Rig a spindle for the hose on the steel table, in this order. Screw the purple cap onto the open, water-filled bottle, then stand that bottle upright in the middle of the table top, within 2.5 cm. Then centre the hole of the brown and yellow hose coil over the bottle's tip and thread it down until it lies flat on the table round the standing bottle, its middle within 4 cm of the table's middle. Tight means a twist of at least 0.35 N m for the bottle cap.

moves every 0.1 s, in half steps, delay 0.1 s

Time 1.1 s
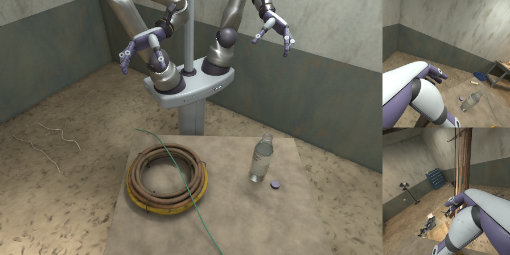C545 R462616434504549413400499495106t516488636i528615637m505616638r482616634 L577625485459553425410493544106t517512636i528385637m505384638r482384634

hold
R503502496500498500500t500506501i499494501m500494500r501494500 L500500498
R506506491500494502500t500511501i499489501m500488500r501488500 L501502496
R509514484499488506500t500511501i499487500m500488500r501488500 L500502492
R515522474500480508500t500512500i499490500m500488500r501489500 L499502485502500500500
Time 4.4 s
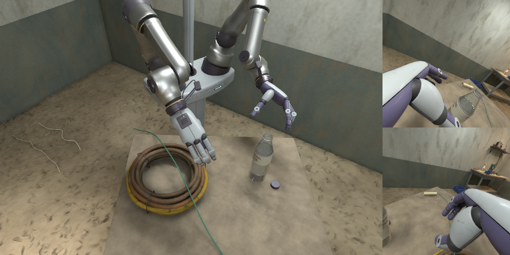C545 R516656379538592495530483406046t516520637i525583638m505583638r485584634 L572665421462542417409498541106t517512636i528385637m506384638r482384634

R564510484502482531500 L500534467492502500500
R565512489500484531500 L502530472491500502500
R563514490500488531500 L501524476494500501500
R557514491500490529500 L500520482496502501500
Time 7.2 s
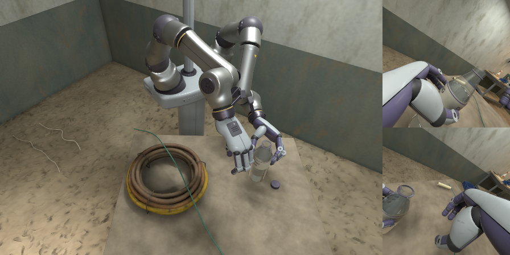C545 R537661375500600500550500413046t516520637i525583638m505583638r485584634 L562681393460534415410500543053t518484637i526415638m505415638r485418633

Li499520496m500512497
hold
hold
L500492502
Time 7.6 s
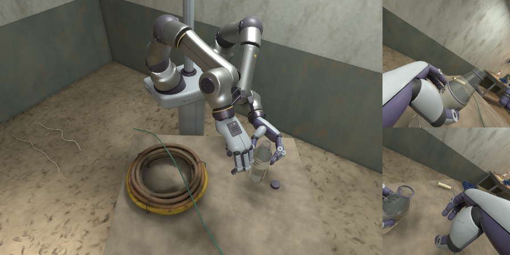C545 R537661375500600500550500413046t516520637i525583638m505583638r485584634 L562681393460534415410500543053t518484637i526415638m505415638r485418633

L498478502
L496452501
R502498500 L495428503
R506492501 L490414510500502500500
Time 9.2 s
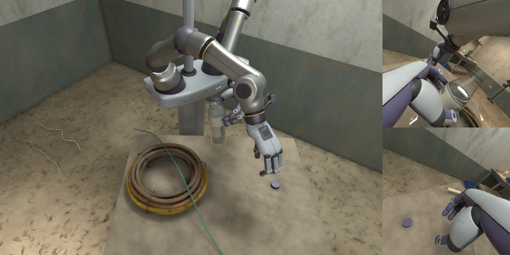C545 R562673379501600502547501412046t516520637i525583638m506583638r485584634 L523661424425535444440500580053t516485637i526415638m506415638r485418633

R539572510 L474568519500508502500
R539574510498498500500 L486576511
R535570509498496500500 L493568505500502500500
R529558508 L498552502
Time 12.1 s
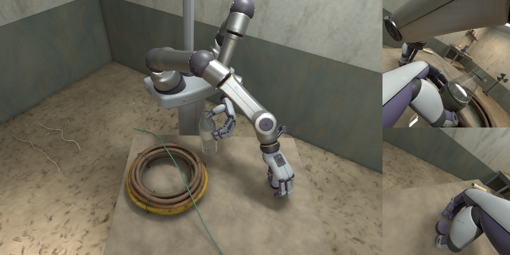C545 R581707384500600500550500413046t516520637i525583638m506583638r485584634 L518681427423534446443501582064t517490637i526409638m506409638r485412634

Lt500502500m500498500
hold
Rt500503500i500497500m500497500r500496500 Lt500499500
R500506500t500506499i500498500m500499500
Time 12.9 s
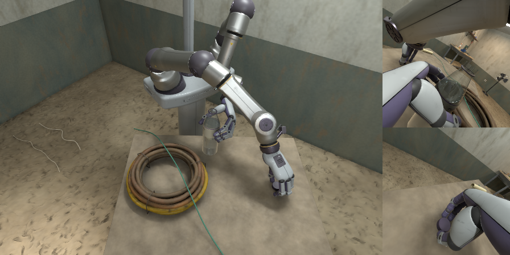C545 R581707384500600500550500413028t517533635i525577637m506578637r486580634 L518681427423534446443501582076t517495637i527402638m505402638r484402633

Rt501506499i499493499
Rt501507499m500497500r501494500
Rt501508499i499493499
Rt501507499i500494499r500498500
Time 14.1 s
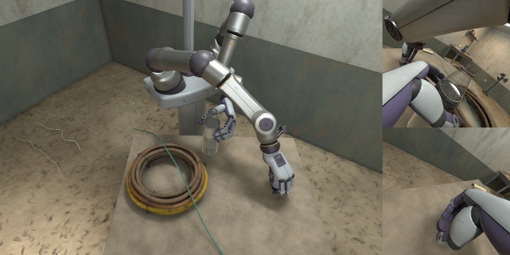C545 R581707384500600500550500413035t516526637i525577638m505577638r486578634 L518681427423534446443501582076t517495637i527402638m506402638r484402633

Ri500501500m500501500
Rt500504500i500497500m500497500r500496500
Rt500506500i500495500m500495500r501494500
Rm500495500
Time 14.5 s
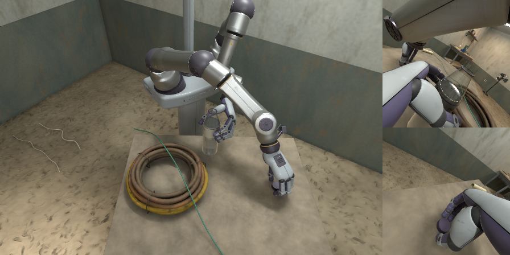C545 R581707384500600500550500413035t516526637i525577638m506577638r486578634 L518681427423534446443501582076t517495637i527402638m505402638r484402633

Rt500505500i500495500m500495500r501494500
Rt500499500i500495500m500495500r501494500
Rt500501500i500499500m500499500
Rt501507498i500498499m500500499
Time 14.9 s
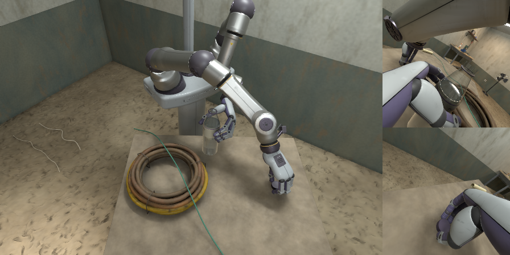C545 R581707384500600500550500413028t516528637i524572638m505572638r487570634 L518681427423534446443501582076t517495637i527402638m506402638r484402633

Rt501513497i500497499m500500499
Rt501513497i500495499m500498499
Ri499493498m500495498
Ri499492498r500499500
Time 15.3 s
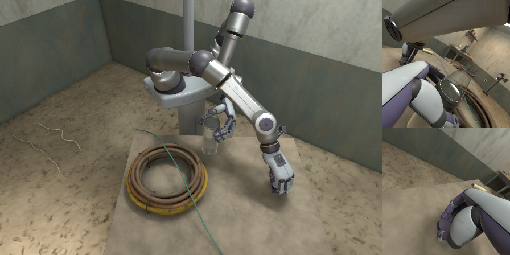C545 R581707384500600500550500413026t517531636i524574638m505574638r487569634 L518681427423534446443501582076t517495637i527402638m506402638r484402633

hold
Rm500495499
R500498500 Lt500498500i500501500m500503500r500503500
R500492500 L500500498t500496500i500504500m500505500r501506500
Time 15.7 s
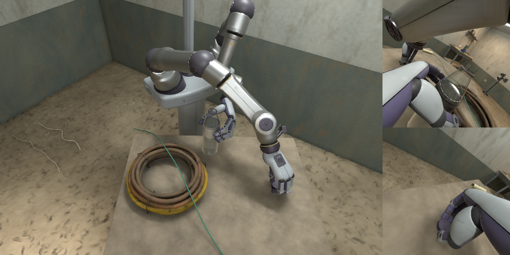C545 R581707384500600500550500413026t517531636i524573638m505573638r487568634 L518681427423534446443501582076t517495637i527403638m506403638r484402633

R500484500500498500500 L499502496m500505500
R495472503500494500500 L499502496t500496500i500504500m500505500r500505500
R490462508502488502500 L499502496t500496500i500504500m500505500r500505500
R485456515503478505500 L499502496502500500500t500496500i500504500m500505500r500505500
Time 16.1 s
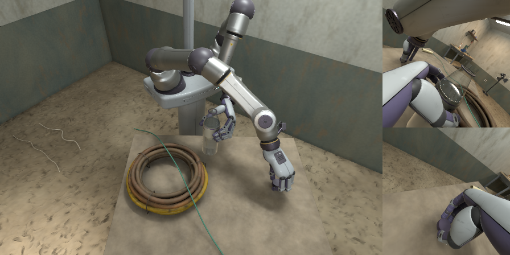C545 R580701385500600500554500416026t517531636i524573638m505573638r487568634 L518682426423534446443501582065t517490637i526407638m505409638r485409633

R478454518503470505500 L499502496t500496500i500504500m500505500r500505500
R473452523503466505500 L498500498t500496500i500504500m500505500r500505500
R470454527503464505500 Lt500496500i500505500m500505500r500505500
R468454528503462505500 Lt500501500i500505500m500506500r500505500
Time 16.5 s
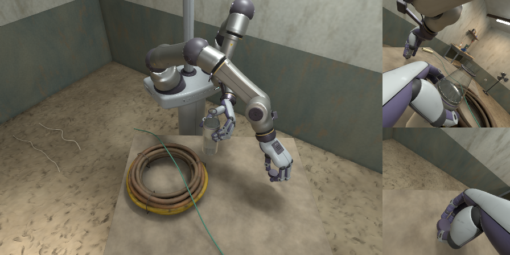C545 R574691390496600501572503431026t517531636i524573638m505573638r487568634 L518682426423534447443500582056t517487637i526413638m505416638r485415633

R468456528503460505500 Li499506500m500505500r500499500
R467456530501460504500 Li499506500m500502500r500499500
R466458530502462502500 Li499506500m500500499
R464458528504462503500 Li499506500
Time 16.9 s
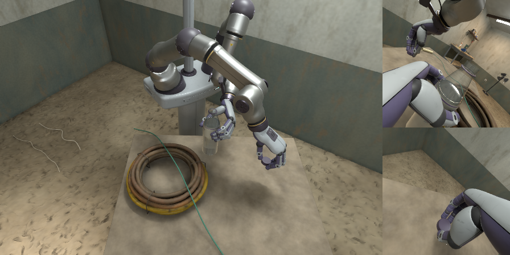C545 R566682396493600499589506455026t517531636i524573638m505573638r487568634 L518682426423534447443500582053t517488637i525420638m506418638r485415634

R464460526504462503500 Li500503500
R464460526504462501500 Lt500486499i499507498m500505499r500501500
R460460527504462501500 Lt501473496i499513496m500509498r500503500
R460462525504462499500 Lt502464492i498519494m500512497r500505499
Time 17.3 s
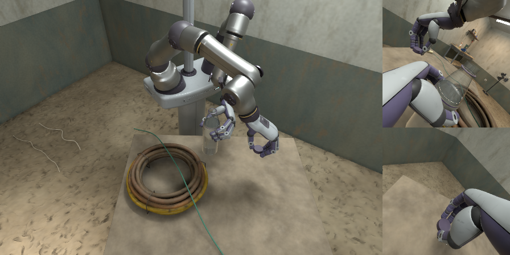C545 R560674400492600498597507478026t517531636i524573638m505573638r487568634 L518682426423534447443500582049t517486637i525422638m506419637r485415634

R460462527504460499500 Lr500505499
R460462527502462498500 Lt502467492i498521494m500513496r500505499
R460464527502462498500
R458464524504462499500 Lm500512497
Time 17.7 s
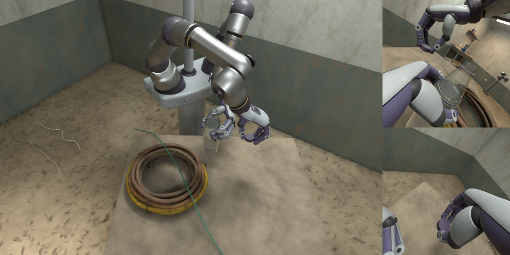C545 R551666406494600497600506506026t517531636i524573638m505573638r487568634 L518682426423534447443500582043t517482636i525424637m505421637r485417633

R456466524504462501500
R454466526502462498500
R456466528502462498500
R454468528504462499500
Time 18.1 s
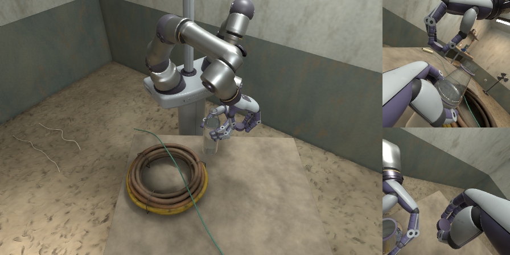C545 R541658413497600497592504538026t517531636i524573638m506573638r487568634 L518682426423534447443500582043t517482636i525424637m506421638r485418633

R454468528504462499500
R452470527504464499500
R449470529504464499500
R452474525504466499500
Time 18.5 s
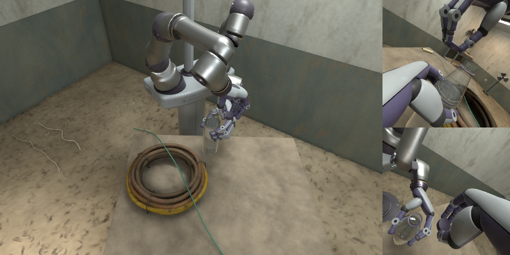C545 R531651419500600498579501562026t517531636i524573638m506573638r487568634 L518682426423534447443500582043t517482636i525424637m506421638r485418633

R458476524504470501500
R470484517502478500500
R482490511502486500500
R491496504
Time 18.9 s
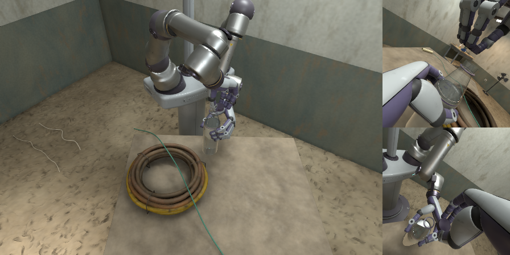C545 R525647423501600499567500574026t517531636i524573638m506573638r487568634 L518682426423534447443500582043t517482636i525424637m505421638r485418633

hold
hold
Li499519495
R498500502
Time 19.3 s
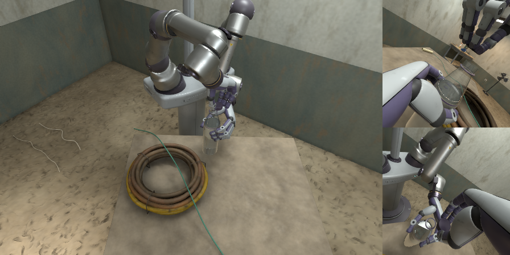C545 R525647423500600500566500575026t517531636i524573638m505573638r487568634 L518682426423534447443500582043t517482636i525424637m506421638r485418633

R494502509
R489504516
R486508522 L500502500
R486514522 L500504500
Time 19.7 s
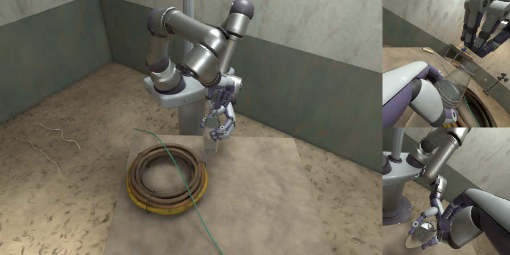C545 R522648426500600500566500575026t517531636i524573638m506573638r487568634 L518682426423534447443500582043t517482636i525424638m505421638r485418633

R491514515
R497510505
R500506502 L502504500
hold
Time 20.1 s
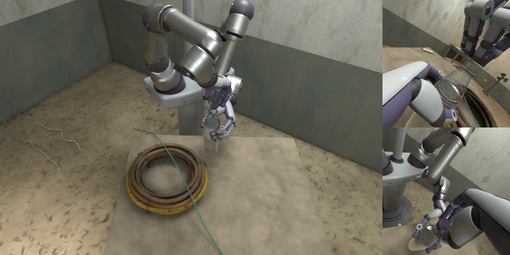C545 R521650428500600500566500575026t517531636i524573638m505573638r487568634 L518682426423534447443500582043t517482636i525424638m505421638r485418633

hold
hold
R500502498t501515496i499489497m500494497
R500504498t501517495m500493497
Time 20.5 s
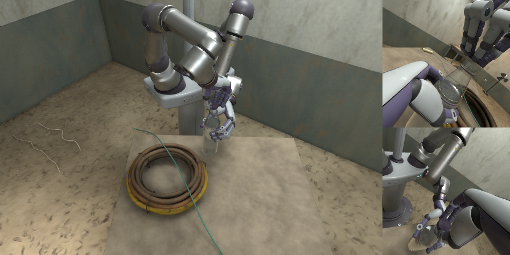C545 R521650428500600500566500575025t517531636i524573638m505573638r487568634 L518682426423534447443500582043t517482636i525424638m505421638r485418633

R500506500t501518495i499488496m500492497
R500506500m500493498
R498504500i499488497
R500504500
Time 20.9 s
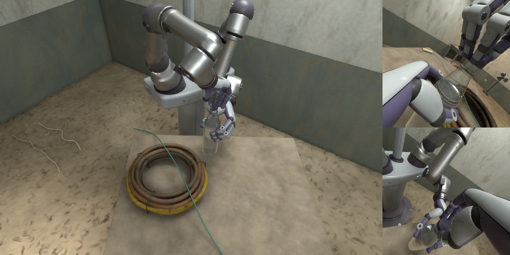C545 R521652428500600500566500575025t516531636i524572638m505572638r487568634 L518682426423534447443500582043t517482636i525424638m506421638r485418633

R500504500
R500504500
hold
R500502500 Lt500468493m500512496r500504500
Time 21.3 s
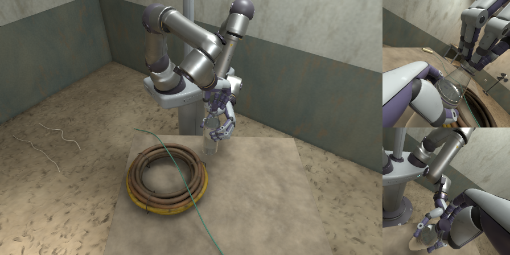C545 R521652428500600500566500575025t516531636i524572638m506572638r487568634 L518682426423534447443500582043t517482636i525424638m506421638r485418633

hold
hold
Lt500467492r500505499
hold
R502502502
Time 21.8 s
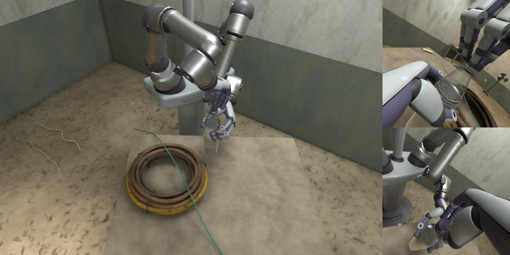C545 R521652428500600500566500575025t516531636i524572638m506572638r487568634 L518682426423534447443500582043t517482636i525424638m506422638r485418634

R499504504
R498504502
R496504499
R496504497t504518495
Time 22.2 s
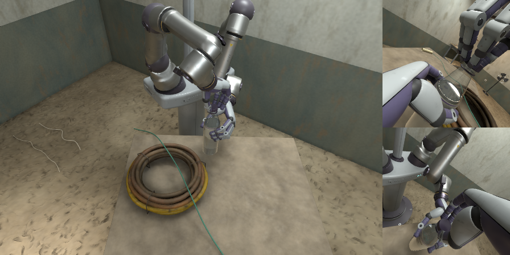C545 R521653428500600500566500575025t515531636i524572638m506573638r487568634 L518682426423534447443500582043t517483636i525425637m506422638r485418633

R499504496
R501504496
R503504496
R504504499
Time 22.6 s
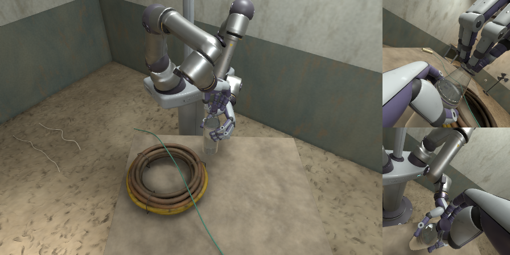C545 R521653428500600500566500575025t516531636i524572638m505573638r487568634 L518682426423534447443500582043t517482636i525425638m505422638r485418633

hold
R502504502 L500504502
hold
R500502500
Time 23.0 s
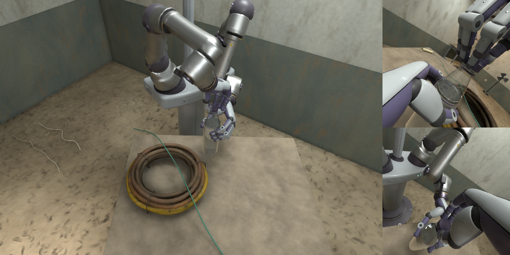C545 R521654428500600500566500575025t516531636i524572638m505572638r487568634 L518682426423534447443500582043t517482636i525425638m506422638r485418633

R498502500
R498504500
hold
Lt500468492i499518495
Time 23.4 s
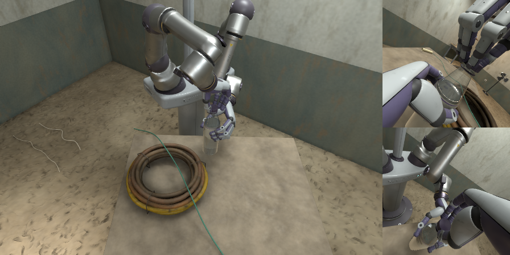C545 R521654428500600500566500575025t516531636i524572638m505572638r487568634 L518682426423534447443500582043t517482636i525425638m505422638r485418633

hold
hold
R500504500500508500500
R500504500500522500500
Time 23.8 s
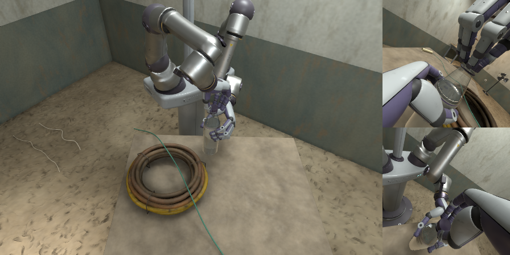C545 R521654428500600500567500574025t516531636i524572638m506572638r487568634 L518682426423534447443500582043t517482636i525425638m505422638r485418633

R500502500500540502500
R500502500500556502500
R500504500500570500500
R500504500500584500500
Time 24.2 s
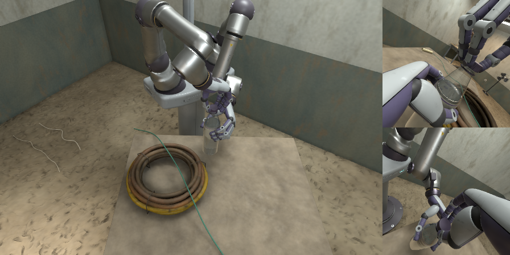C545 R521654428500600500591500542025t516531636i524572638m506572638r487568634 L518682426423534447443500582043t517482636i525425638m505422638r485418633

R498502500500592502500
R498502500498596502500
R498504500497596504500
R493504496491588504500
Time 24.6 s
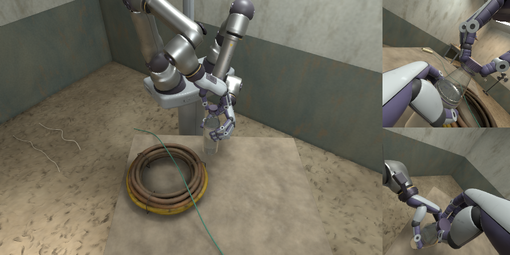C545 R521654428499600501598501482025t517531636i524573638m505572638r487568634 L518682426423534447443500582043t517482636i525424638m506422638r485418633

R488508498480568510500
R484510501476550520500
R488502498477558522500t499517495i499487496
R496500499490592508500
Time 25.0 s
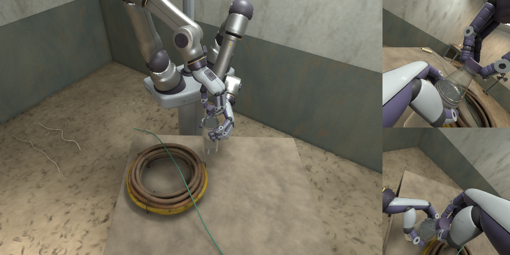C545 R519653428490599491579503439025t519532636i524574638m506572638r487568634 L516682425423535447444501583043t517482636i525424638m506422638r485418633

R506500499503630484500
R511500498502646468500
R507502495496632477500
R503502496495606493500
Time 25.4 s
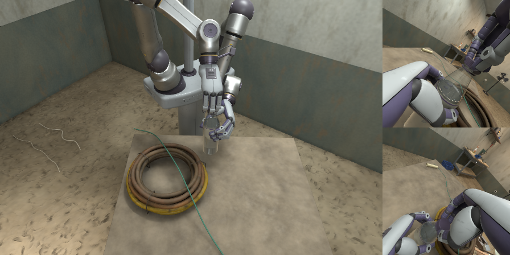C545 R521654428500600501489501401025t517531636i524572638m506572638r487568634 L517682426423534447443500582043t517482636i525424638m505422638r485418633

R500502500498598502500 Lt499468492i499518495m500512495r500505499
R500504500499596504500
R500504500500594502500
R500504500500596502500
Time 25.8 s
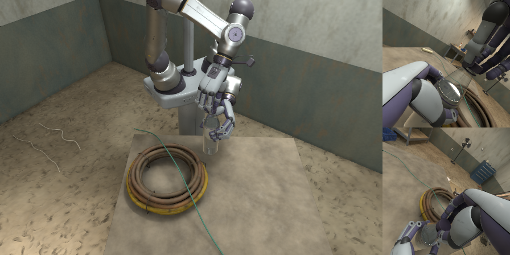C545 R521654428501600499426500433025t516531636i524572638m506572638r487568634 L517682426423534447443500582043t517482636i525425638m506422637r485418633

R500506502502594502500
R502504502502570502500
R500504500502532502500
hold
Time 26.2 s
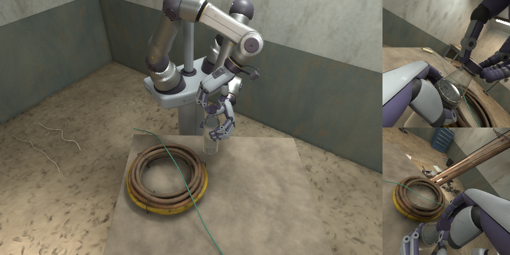C545 R521654428500600499403500476025t515531636i524572638m505572638r487568634 L517682426423534447443500582043t517483636i525425638m506423637r485418633

hold
R500500500500500500500
hold
hold
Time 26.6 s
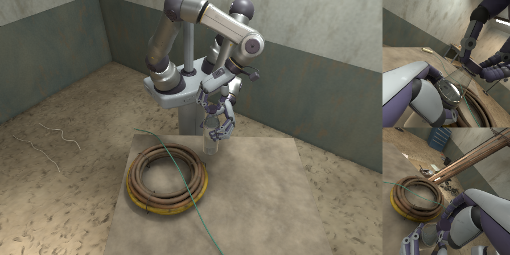C545 R521654428500600499403500477025t515531636i524571638m505572638r487568634 L517682426423534447443500582043t517483636i525425638m506423637r485418633

hold
Rt503519495i499489497m500493497
R500500500500500500500
hold
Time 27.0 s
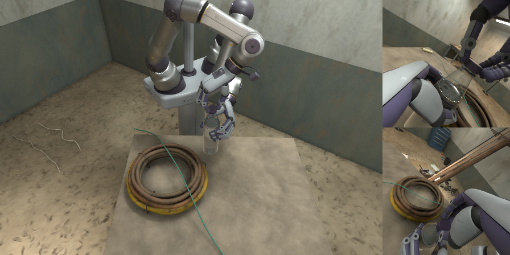C545 R521654428500600499403500477025t515531636i524571638m506572638r487568634 L517682426423534447443500582043t517483636i525425638m506423637r485418633

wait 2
Rt502512497i500493498m500496498
Rt501503500i500498500m500499500
Rt500499500i500501500m500501500r500501500
Rt500499500i500502500m500502500r500502500
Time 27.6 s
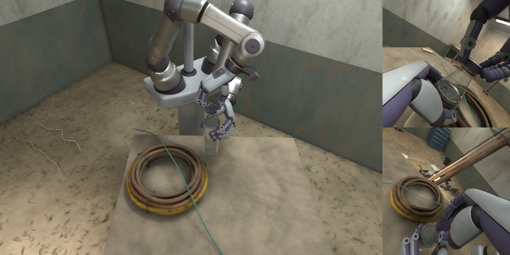C545 R521654428500600499403500477027t515529637i524572638m506572638r487568634 L518682426423534447443500582043t517483636i525425638m506423637r485418633

Rt500499500i500502500m500502500r500503500
Rt500499500i500503500m500503500r500503500
Rt500495500i501506500m500506500r499508500
Rt501495499r499510500
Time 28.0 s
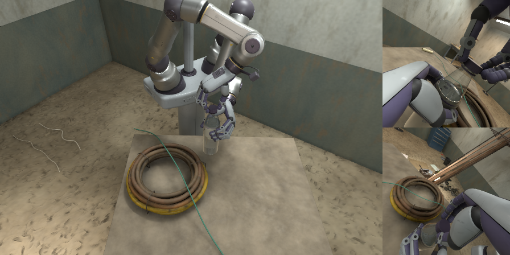C545 R521654428500600499403500477032t515526637i525575638m506575638r486571634 L518682426423534447443500582043t517483636i525425638m506423637r485418633

Rt501495499
Rt501499500
R500500500500498500500
R500502500502492500500
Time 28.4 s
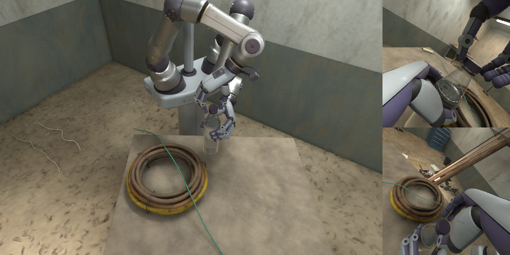C545 R521654428500600499403500476041t516522637i525579638m505580638r486580634 L518682426423534447443500582043t517483636i525425638m506423637r485418633

R500504500502480500500t500501500
R500502500500452500500 Li499516496r500505499
R500498500500426498500
R500496500502410498500
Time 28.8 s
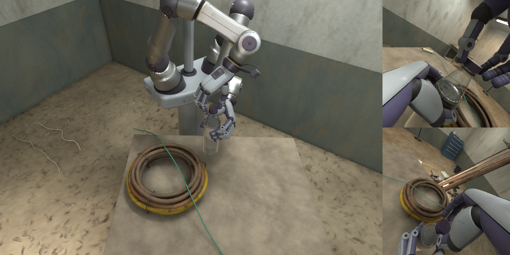C545 R521655428500600500416500446040t516523637i525579638m506580638r486580634 L518682426423534447443500582043t517483636i525425638m505422637r485418633

R500498500502404498500
R500498500500404498500 L500506500
R500498500500404498500
R500498500500402498500
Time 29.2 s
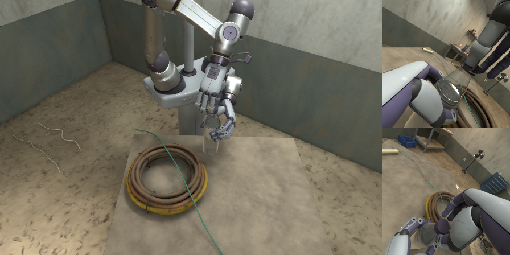C545 R522654428499600501473501404040t516523637i525579638m505580638r486580634 L518682426422534447443500582043t517483636i525425638m506422637r485418633

R500500500501402496500
R498500500501404496500 L498506500
R498498500500410498500
R498498500500426498500
